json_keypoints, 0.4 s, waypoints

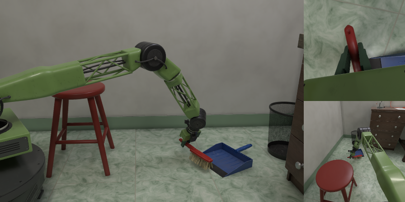R 1032 -57 62, 5 47 -88, 99 -10 1, 21. Base. Camera -14 -1145 824, 57 76 -31, 80 -60 0
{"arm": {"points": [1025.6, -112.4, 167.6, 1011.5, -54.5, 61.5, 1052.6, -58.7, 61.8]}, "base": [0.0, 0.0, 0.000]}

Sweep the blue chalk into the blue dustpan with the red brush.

{"arm": {"points": [1049.4, -114.1, 179.1, 1045.5, -57.5, 72.9, 1065.6, -59.8, 72.8]}, "base": [-0.3, -0.1, 0.000]}
